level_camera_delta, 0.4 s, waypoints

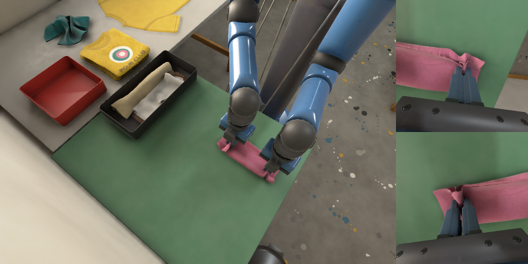R 122 688 330, 0 100 0, 77 0 -64, 9. L 234 687 237, 0 100 0, 77 0 -63, 4. Base. Camera 1503, 1 88 47, 100 -1 0

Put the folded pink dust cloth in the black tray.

R500500500500499499498 L500498500501501500501 B500500500
